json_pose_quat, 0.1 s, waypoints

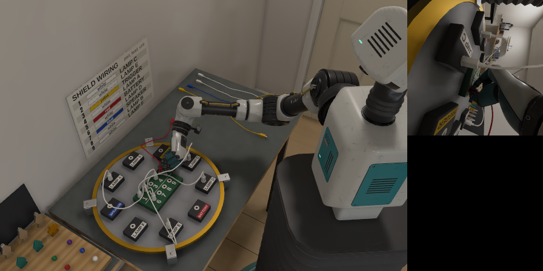R 485 -297 76, 75 34 -57, -43 90 -2, 0, tips 14 36 124, 16 57 126, 7 45 62, -10 43 56, -22 42 51. Base. Camera 394 564 1142, -4 -69 -72, -100 6 0
{"arm": {"position": [0.485, -0.297, 0.076], "rotation": [0.454, -0.197, 0.864, 0.095], "gripper": 0.000, "thumb": [0.014, 0.036, 0.124], "index": [0.016, 0.057, 0.126], "middle": [0.007, 0.045, 0.062], "ring": [-0.010, 0.043, 0.056], "little": [-0.022, 0.042, 0.051]}, "base": [0.000, 0.000, 0.000]}

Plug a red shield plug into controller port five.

{"arm": {"position": [0.485, -0.303, 0.069], "rotation": [0.450, -0.197, 0.866, 0.093], "thumb": [0.023, 0.060, 0.114], "index": [0.021, 0.032, 0.114], "middle": [0.007, 0.045, 0.063], "ring": [-0.010, 0.044, 0.055], "little": [-0.021, 0.041, 0.051]}}
